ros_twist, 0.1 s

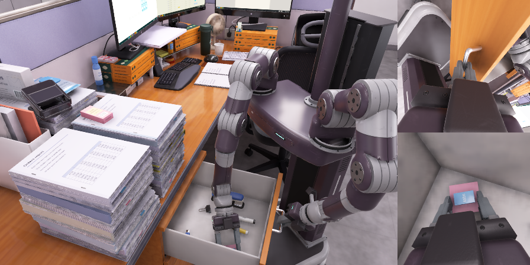R 345 125 28, 17 66 -73, 97 -26 0, 60. L 150 165 126, 20 -57 -79, 59 -58 57, 10. Camera 721 677 1008, -34 -75 -57, -91 42 0

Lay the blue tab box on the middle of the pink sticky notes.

right_twist: {linear: {x: 0.000, y: 0.000, z: 0.000}, angular: {x: 0.00, y: 0.00, z: 0.00}}
right_gripper: {position: 0.060}
left_twist: {linear: {x: 0.000, y: 0.000, z: 0.000}, angular: {x: 0.00, y: 0.00, z: 0.00}}
left_gripper: {position: 0.000}
